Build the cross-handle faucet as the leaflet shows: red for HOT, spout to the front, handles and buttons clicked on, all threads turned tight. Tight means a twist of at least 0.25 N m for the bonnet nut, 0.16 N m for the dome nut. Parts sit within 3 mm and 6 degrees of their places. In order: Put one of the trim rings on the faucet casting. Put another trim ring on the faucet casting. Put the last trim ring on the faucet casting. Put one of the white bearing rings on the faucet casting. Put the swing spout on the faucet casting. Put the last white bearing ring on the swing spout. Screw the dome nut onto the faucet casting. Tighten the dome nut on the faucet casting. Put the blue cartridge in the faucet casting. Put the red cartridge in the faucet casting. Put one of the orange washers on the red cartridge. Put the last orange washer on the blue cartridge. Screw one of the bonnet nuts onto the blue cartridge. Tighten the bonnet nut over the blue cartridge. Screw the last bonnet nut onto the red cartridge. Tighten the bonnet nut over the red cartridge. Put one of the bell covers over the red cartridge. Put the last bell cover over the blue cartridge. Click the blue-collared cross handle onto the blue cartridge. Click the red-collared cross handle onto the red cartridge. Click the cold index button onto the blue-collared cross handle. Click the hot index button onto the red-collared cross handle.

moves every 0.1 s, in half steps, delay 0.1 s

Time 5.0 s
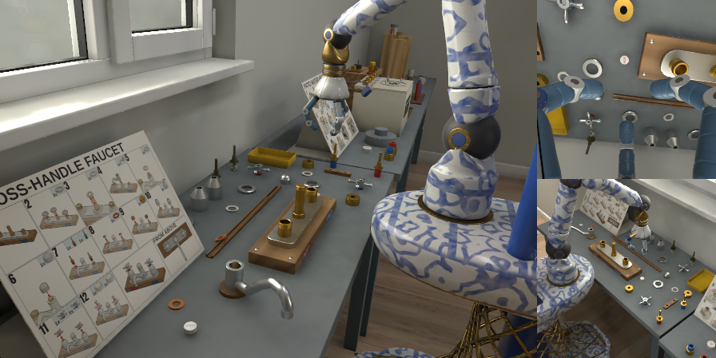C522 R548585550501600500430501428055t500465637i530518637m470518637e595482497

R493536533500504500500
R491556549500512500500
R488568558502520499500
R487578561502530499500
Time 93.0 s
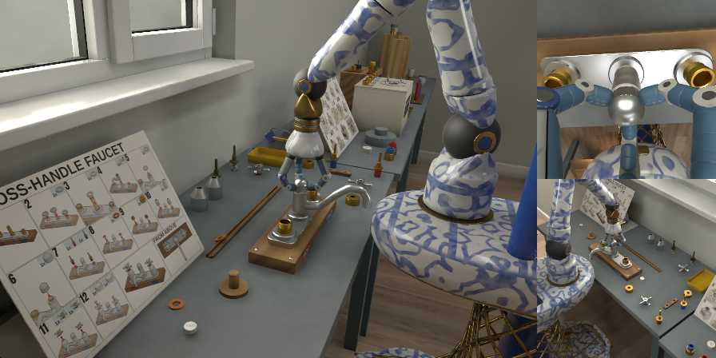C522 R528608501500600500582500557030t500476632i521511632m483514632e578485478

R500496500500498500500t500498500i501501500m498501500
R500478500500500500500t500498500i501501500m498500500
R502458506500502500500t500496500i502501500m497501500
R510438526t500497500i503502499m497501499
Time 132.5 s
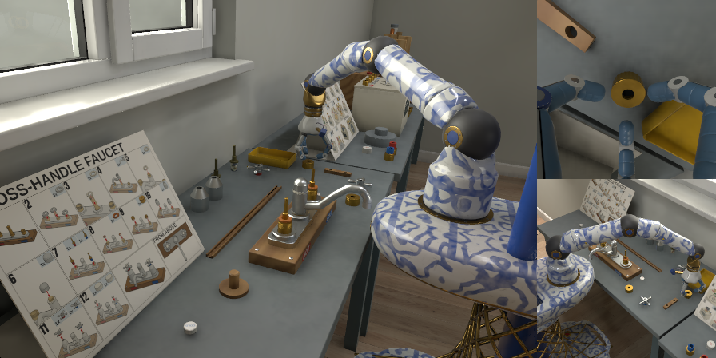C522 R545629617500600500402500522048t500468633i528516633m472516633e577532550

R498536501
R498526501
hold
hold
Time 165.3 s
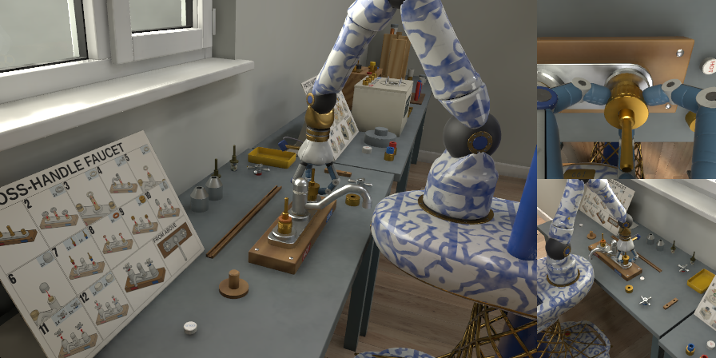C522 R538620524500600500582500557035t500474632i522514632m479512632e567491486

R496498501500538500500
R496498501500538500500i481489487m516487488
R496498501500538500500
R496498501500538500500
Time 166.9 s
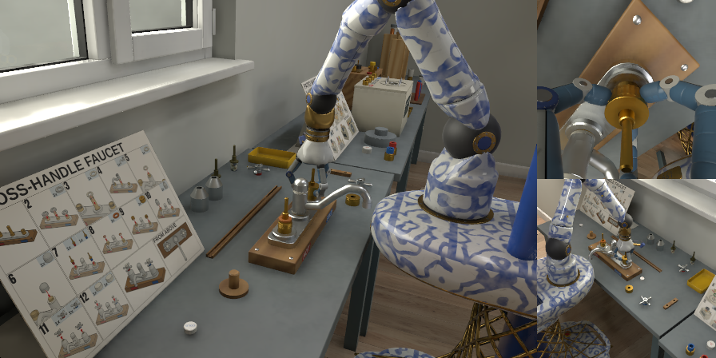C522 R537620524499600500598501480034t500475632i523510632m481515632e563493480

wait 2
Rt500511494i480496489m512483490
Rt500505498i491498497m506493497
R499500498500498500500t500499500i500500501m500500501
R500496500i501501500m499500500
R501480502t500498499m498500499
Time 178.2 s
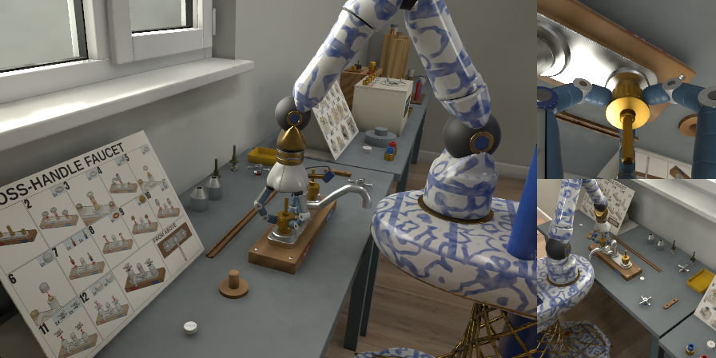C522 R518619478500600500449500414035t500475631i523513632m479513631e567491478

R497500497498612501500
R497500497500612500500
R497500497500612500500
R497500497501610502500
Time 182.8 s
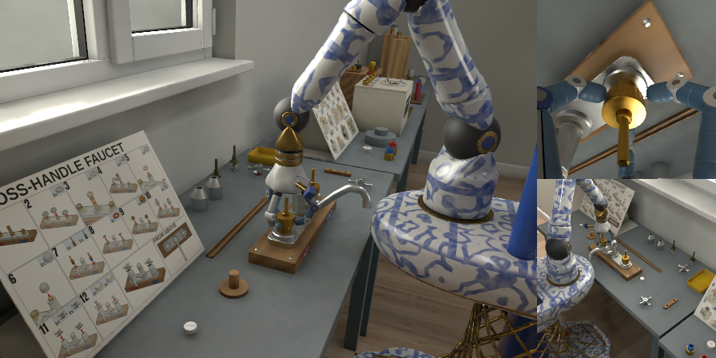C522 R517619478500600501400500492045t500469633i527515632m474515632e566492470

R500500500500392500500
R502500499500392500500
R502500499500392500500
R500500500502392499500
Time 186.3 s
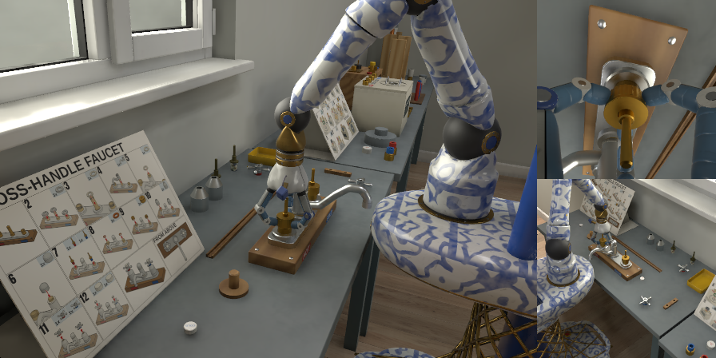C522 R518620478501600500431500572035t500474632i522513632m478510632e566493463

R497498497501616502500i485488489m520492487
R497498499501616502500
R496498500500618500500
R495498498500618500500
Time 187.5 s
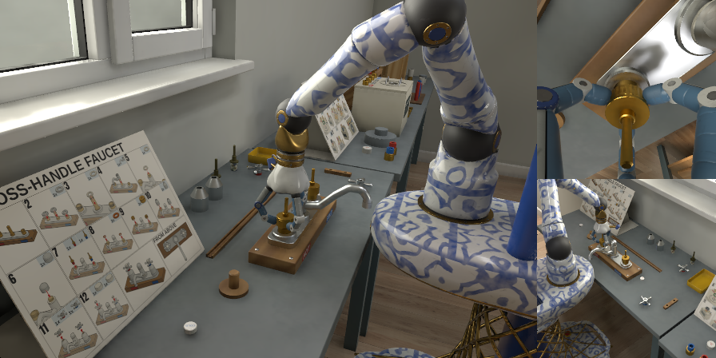C522 R518620478500600500599500488035t500475632i523513632m479512632e567504438

R499500498500514500500
R499500498500502500500
hold
hold
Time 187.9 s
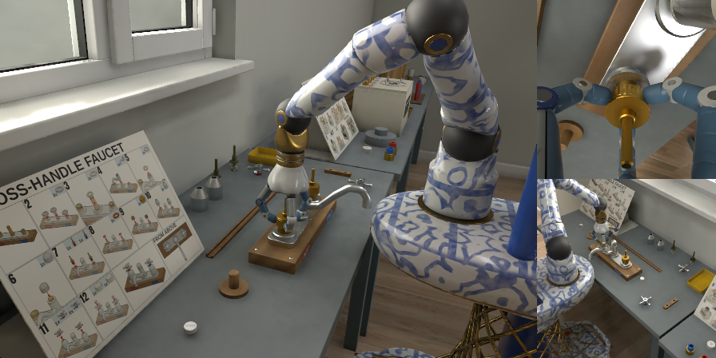C522 R518620478500600500593500462035t500475632i524513632m480513632e566506435

Rt500510494i486490492m513492491
R500498500499496498500t500504499i495496498m505497498
Rt500499500i500500501m500500501
R499498498500492500500t500499500i501501500m499501500
R500500500500472500500t500498499i501501499m499501499
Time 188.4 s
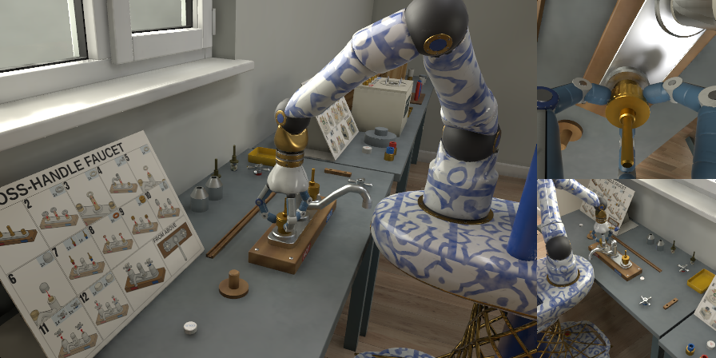C522 R518620478500600500593500463036t500474633i525513633m479513633e566506435

R500502500500446500500t500497499i501500499m498501499
R499500503500418500500t500496500i503501500m497502500
R501498502500396500500
R501500502500386500500
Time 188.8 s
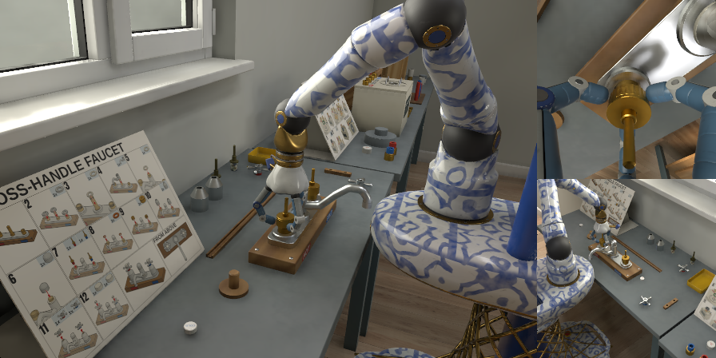C522 R518620478500600500600500499042t500471632i527515633m477514632e566503439

R501500502500386500500i499500500m498501500
R499498503501386502500
R499498503501384502500m498500500
R501500502500384500500
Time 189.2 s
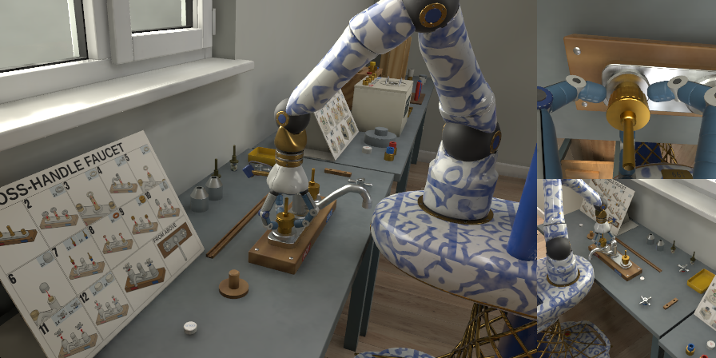C522 R518620478500600500567500574046t500469632i528515633m475516632e566498449

R498500501502384499500
R498498501500386500500e499488530
R500498500500386500500
R500500500500386500500
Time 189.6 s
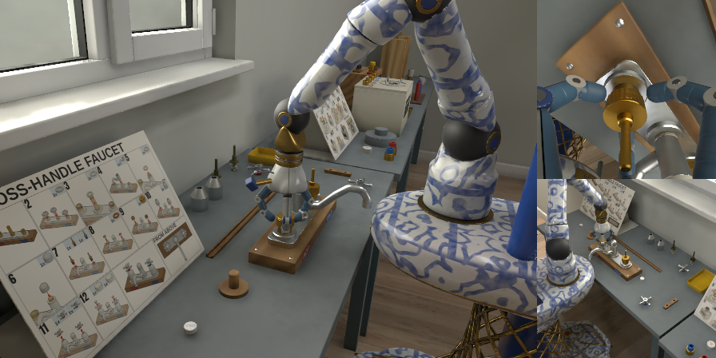C522 R517620478500600501498499600046t500469632i527515633m474515632e566495457

R500500500500384500500
R500498500500384500500
R500498500502384499500
R498500501502386499500
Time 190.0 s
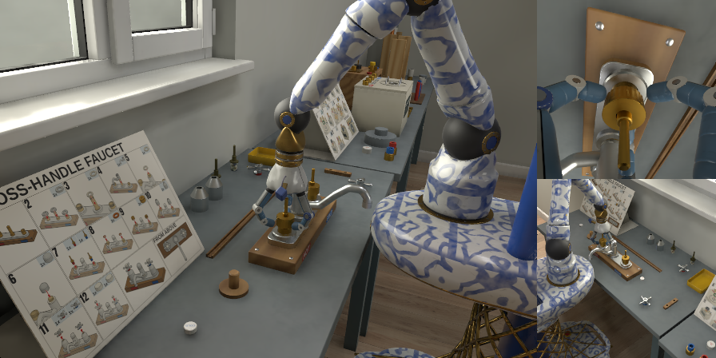C522 R517620478500600500424500565046t500469632i527515633m474515632e566493464

R500500500500386500500
R500500500500386500500
R500500500502384499500
R500500500502384499500
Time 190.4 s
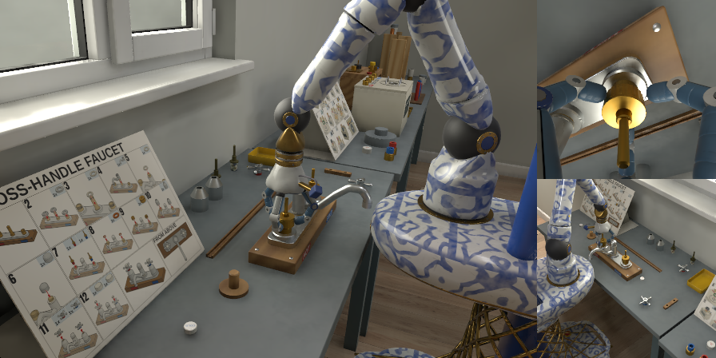C522 R517620478500600500403500475046t500469632i527515633m474515632e566492471

R502498499499384498500
R503498501499384498500
R501500502502390499500
R500500500502406499500e500500517
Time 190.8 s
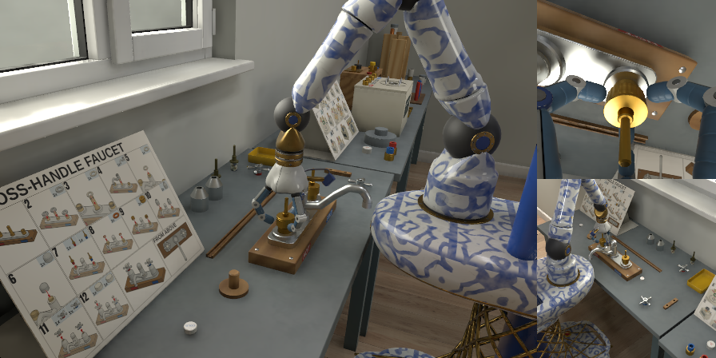C522 R517619477500600500455500411046t500469632i527515633m474515632e566491478

R502500499500428500500
R500500500500460500500
R500500500500486500500
R500500500
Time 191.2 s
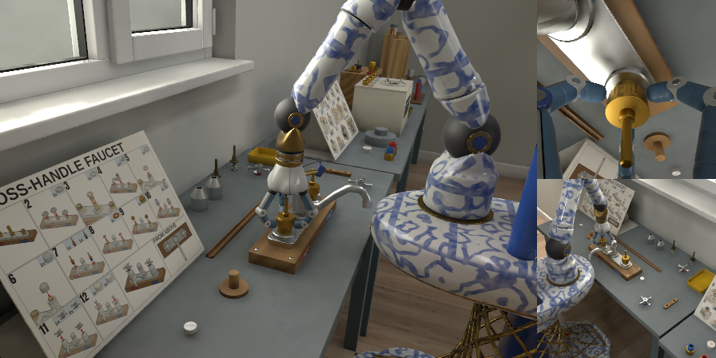C522 R517620477500600500506500400046t500469632i527515633m474515632e566491482

hold
Rt500501500i497499500m502499500
Rt500504500i496498500m504498500
Ri496498500
Rt500503500i500500499m504497500
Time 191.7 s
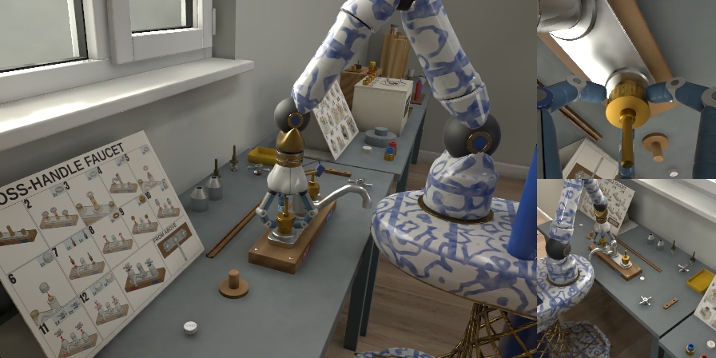C522 R517620477500600500508500400044t500469632i526515633m475515632e566491482

Rt500505500i501500499m504497500
Rm501499500
Rt500504498i492495497m506497497
Rt500506495i486492493m510494493
R502500499500504500500t500505496i488493494m510494494
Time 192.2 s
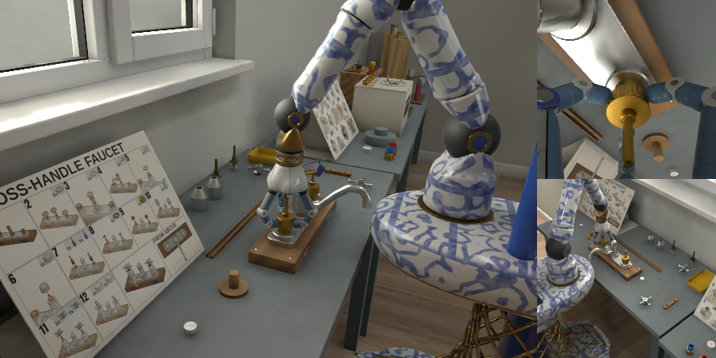C522 R517620478500600500508500400037t500475632i525514632m479513632e566491482

R500500500500528500500t500507496i487493493m511494493
R500498500500556500500t500509496i486492493m513494493
R500498500500584500500
R500498500498606501500t500510494i484492491m514493491
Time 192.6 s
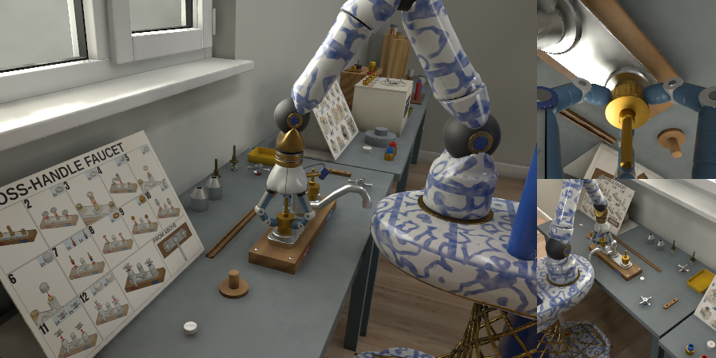C522 R517620477500600501488501401035t500474632i524513632m479512632e566491480

R499498498498616501500t500512494i482491490m516492490
R499498498498618501500t500513493i480490488m517491488e501500463
R497498499501616502500
R497498497501616502500
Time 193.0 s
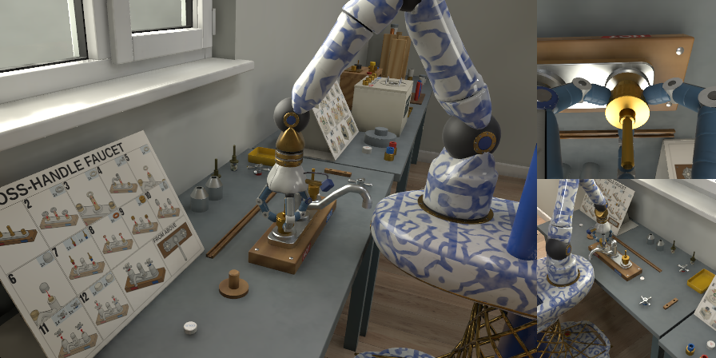C522 R518620478501600500419501441035t500474632i524513632m479511632e566492474

R497498497499616503500t500514492
R497498497499618503500
R495498498499618503500
R495500498500616500500
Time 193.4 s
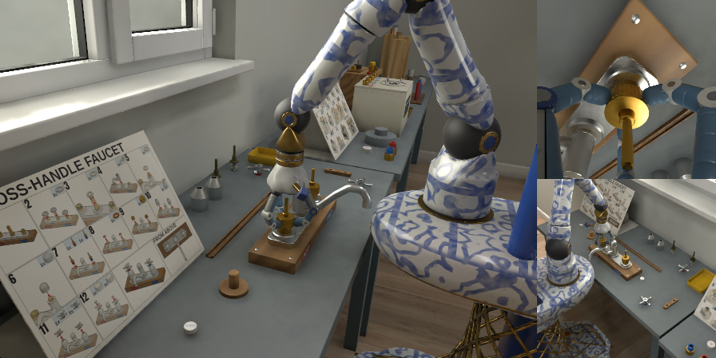C522 R518620478501600500403501522035t500474632i523514632m479511632e566492467

R495500498500616500500i483489489m520493488
R495498498501618502500
R495498498501618502500e503512456
R495500498501618502500
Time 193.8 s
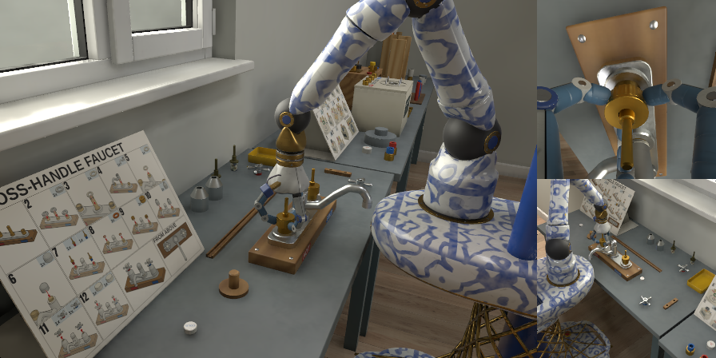C522 R518620478501600500463500593035t500474632i522514632m478511632e566494461

R495500498501616502500
R496500500500616500500
R496500500500616500500
R496500500500616500500
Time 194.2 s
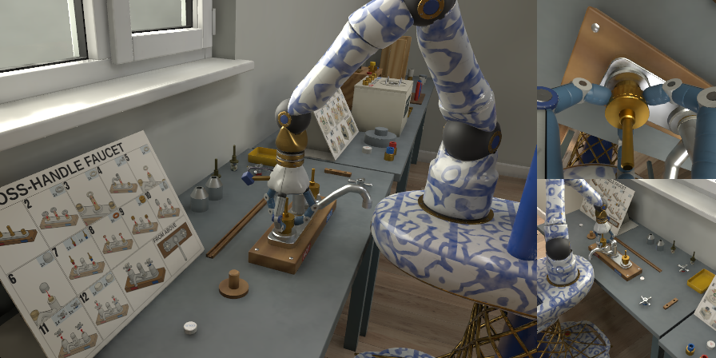C522 R518620478501600500547500588035t500475632i523514632m478511632e566496452

R496500500500618500500i483488488m520493487e500524451
R496500500500616500500
R497500499500616500500
R498500501500614500500
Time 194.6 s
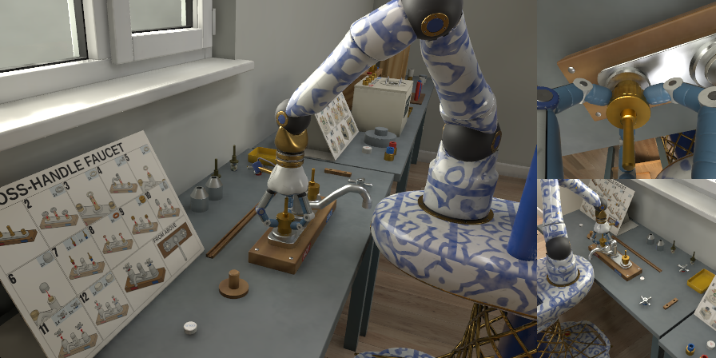C522 R518620477500600500597500523035t500475632i524514632m480513632e566501443

R498500501500598500500
R500500500500574500500
R500500500500542500500i480489488m517491488
hold
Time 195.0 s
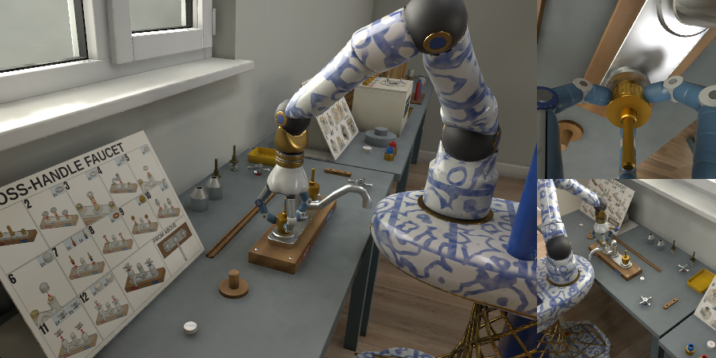C522 R518620478500600500591500460035t500475632i525513632m481513632e566506436

hold
hold
Rt500507496i489494495m509495495
R500498500499498498500t500500501i499500500m501500500
Rt500499500i501500500m499500500
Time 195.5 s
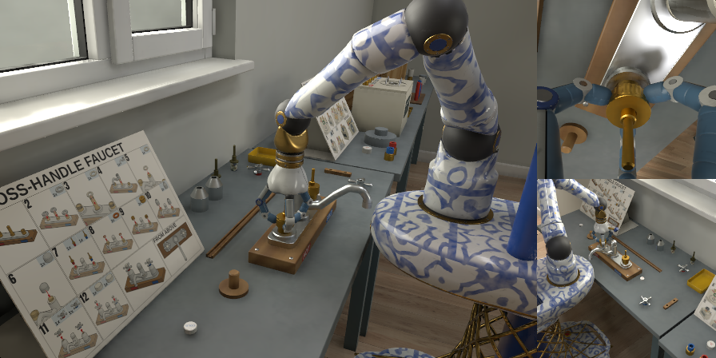C522 R518620478500600501591500458035t500475632i525513632m481513632e566506435

R500498500500494500500t500498500i501500500m499501500
R501500502500474500500t500498499i501500499m499501499e500496504
R501500502500450500500t500497500i501501500m498501500
R501500502500422500500t500497500i503501501m497502500
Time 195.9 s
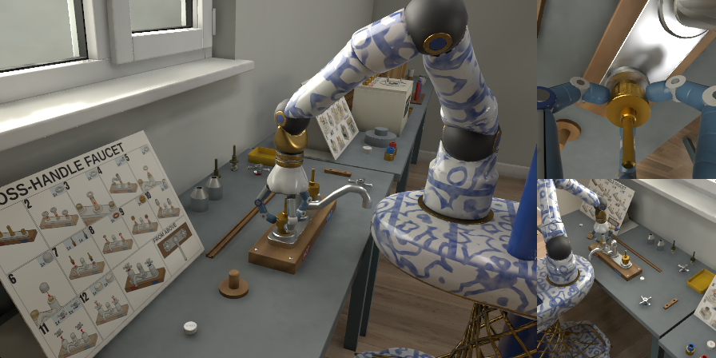C522 R518620478501600501595500470040t500472632i527514632m479514632e566506435

R501500502500400500500i502501501
R501500502500390500500i499500500m497502500
R500500500500390500500i498500499m497500500
R500498500500390500500
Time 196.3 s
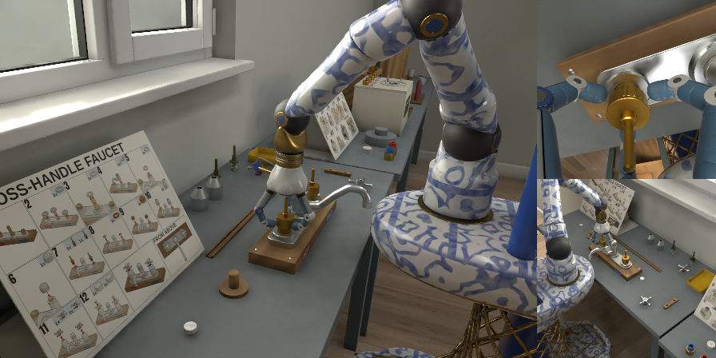C522 R518620478501600501591499541045t500470632i528515633m475516632e566501443

R499498503500390500500e501482536
R499498503500390500500i499501500
R498500501500390500500
R498500501500390500500
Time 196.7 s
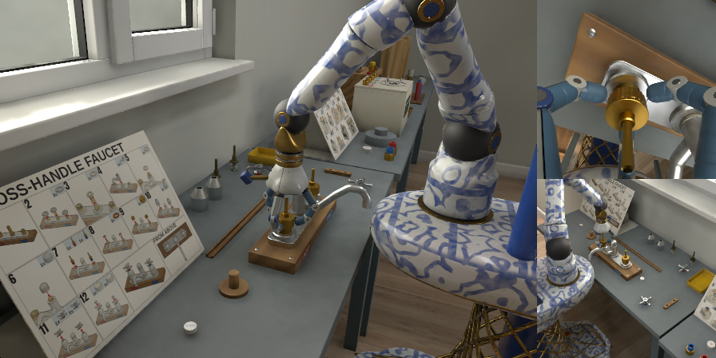C522 R518620478501600501533499594045t500470632i527515632m474515632e566497451

R500500500500390500500
R500498500500390500500
R501498502500390500500
R498498501500390500500
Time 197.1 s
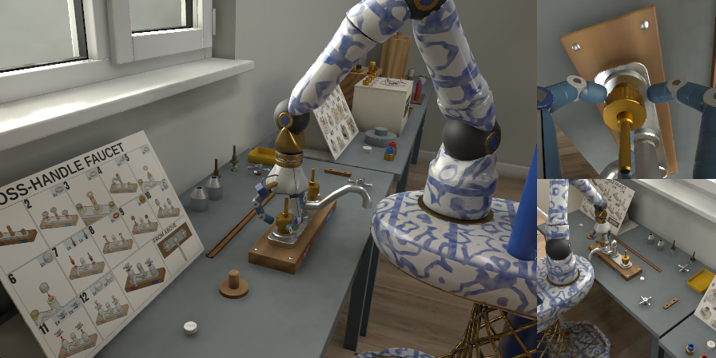C522 R517620478500600501454500589045t500470632i527516633m474515632e566494459

R500500500500390500500
R500500500500390500500
R500500500500390500500e497496527
R500500500500390500500
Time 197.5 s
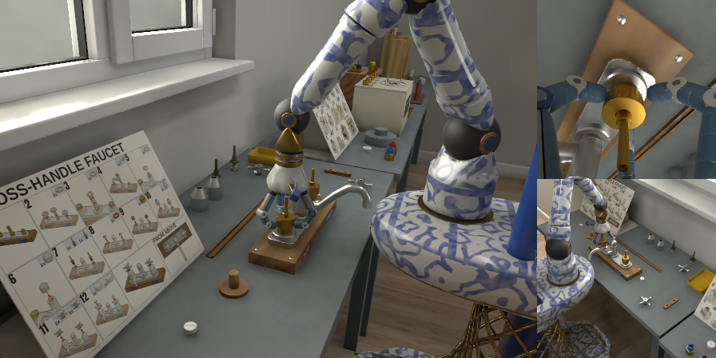C522 R517620478500600500404500528045t500470632i527516633m474515632e566492467

R500500500502390499500
R500498500502390499500
R500498500501390497500
R500500500499392498500
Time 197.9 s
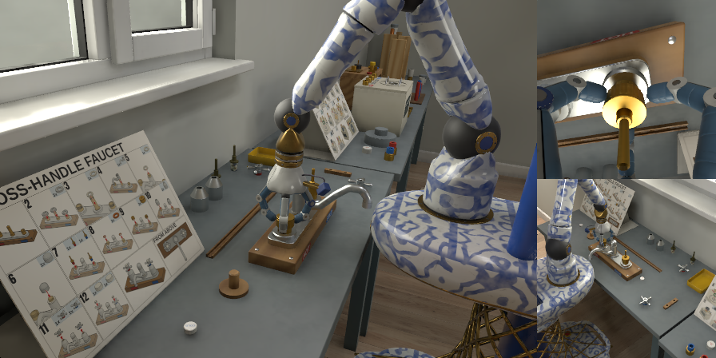C522 R517620477500600501414500449046t500469632i527516633m474515632e566492472

R500500500500394500500
R502500499500408500500
R502500499500430500500
R500500500500462500500
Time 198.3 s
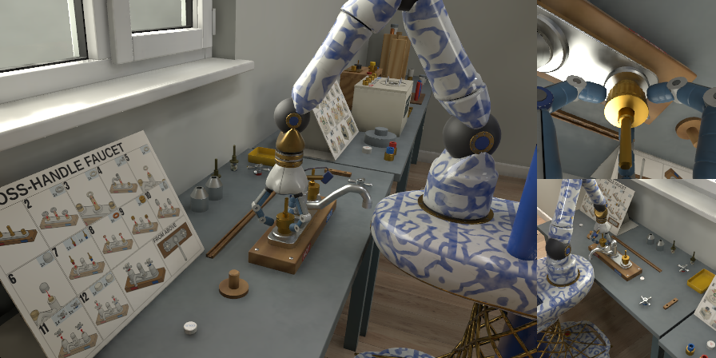C522 R517620477500600500469500405045t500469632i527516633m474515632e566491478

R501500502500488500500
hold
hold
Rt500501500i498498500m502499500
Rt500503500i496497500m504498500
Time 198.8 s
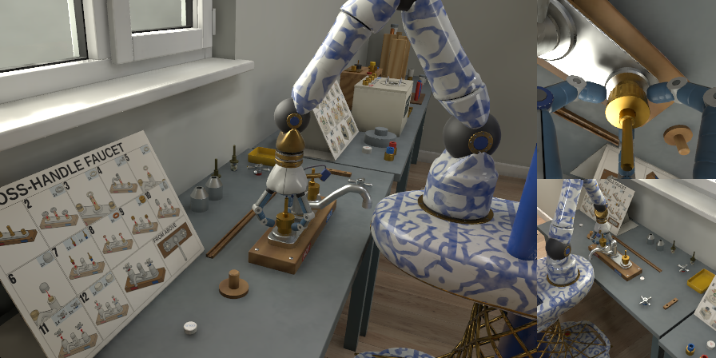C522 R517620478500600500479500402045t500469632i526516633m474515632e566491480

Ri496497500
Rt500506500i500499500m504498500
Ri501500499m504498500
Rt500499500m504498500
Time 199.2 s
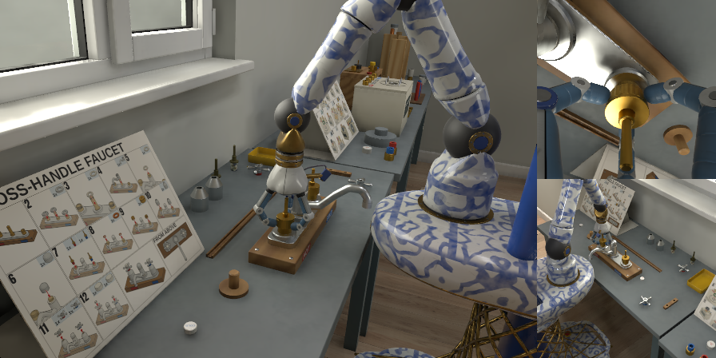C522 R517620477500600500479500402039t500473632i524514633m477513632e566491480

Rt500499500i498499500m500499500
Rt500505497i490495496m507495496
Rt500511495i485492492m512492492
Rt500511495i486492492m513493492
R500498500500504500500i486492492m513492492
R499498498500526500500t500512494i484491490m515491490
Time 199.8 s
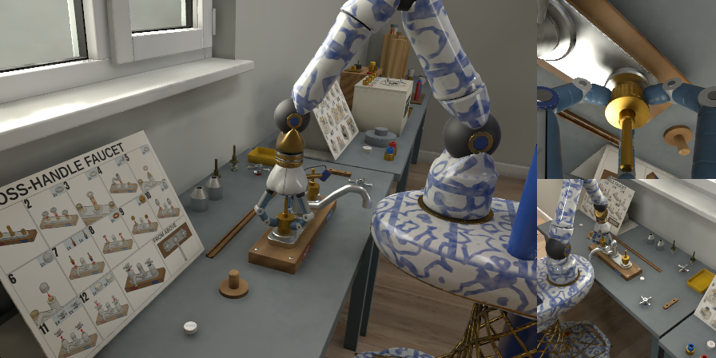C522 R517620478500600500479500402035t500475632i523513632m480512632e566492480

R499498498500556500500t500509495i487492493m512493492
R500498500500586500500t500510494i486492492m513493491
R497498499498606501500t500512494i485491491m515492490e501500468
R497498499498614501500t500514492i483490489m517491488
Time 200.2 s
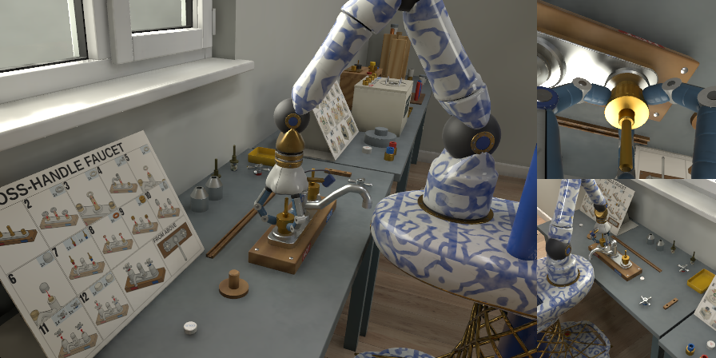C522 R517620478501600501437501422034t500474632i523513632m480511632e566492477

R497498499499616503500i482489488m517490488
R497498499501616502500
R497498499500616500500
R497498497498618501500
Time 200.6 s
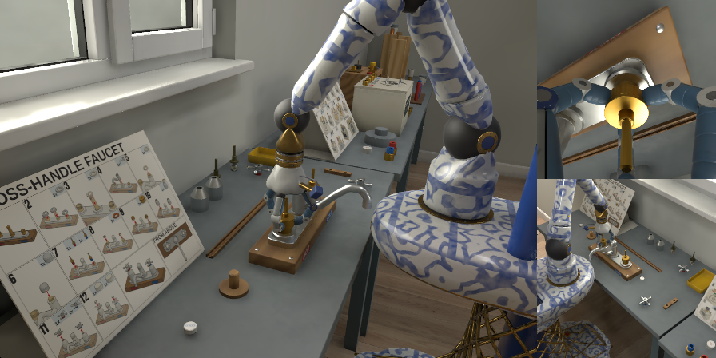C522 R518620478501600501400501496034t500474632i522513632m479510632e566492470

R497498497499618503500
R497498497501616502500i484489489m519492488e502508461
R497498497501616502500
R497498497501616502500
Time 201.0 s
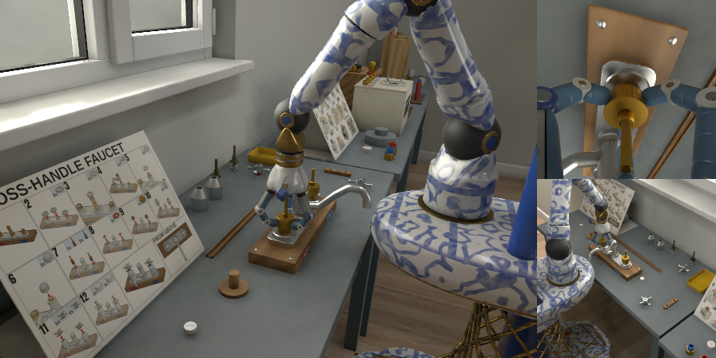C522 R518620478501600500431501573034t500474632i521513632m478510632e566493464

R495498498501616502500
R495498498501616502500
R495498498501614502500i485488489m519492487e501514457
R495498498500598500500
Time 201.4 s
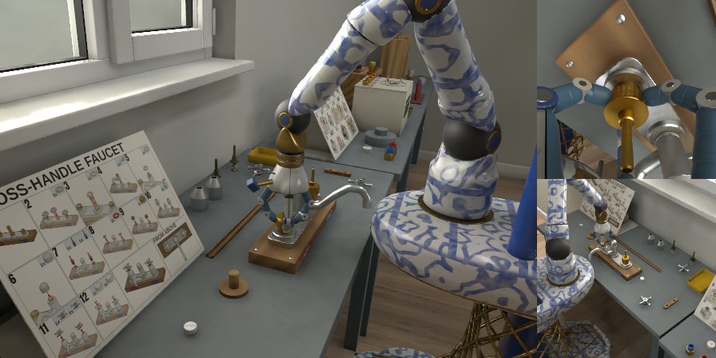C522 R518620478501600500509500600034t500474632i521513632m479511632e566495456

R495498498501576502500
R496498500501558502500
R496498500501546502500
R494498500500540500500
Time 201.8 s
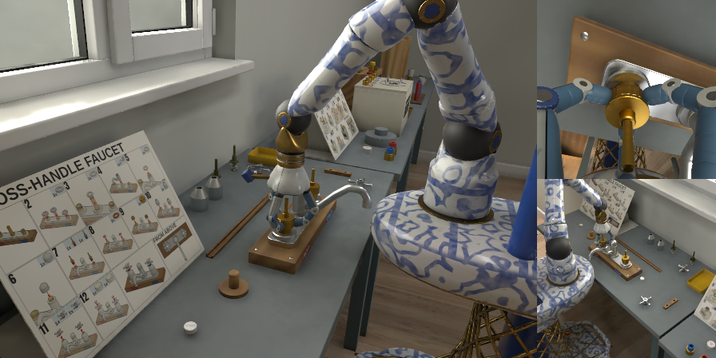C522 R518620478500600500558500581034t500475632i523513632m479512632e566497450

R494498500500538500500i484487488
R496498500500538500500
R496498500500538500500e501510480
R494500502500538500500
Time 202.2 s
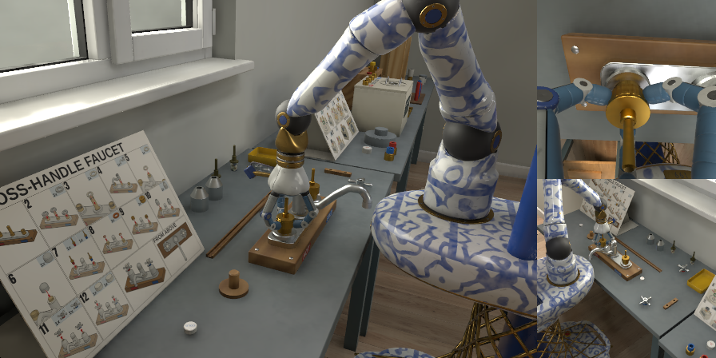C522 R518620478501600500578499562035t500475632i524513632m481513632e566499447

R494500502501536502500
R494500502501530502500i481488488m516488487
R496498501500520500500
R495498504500516500500
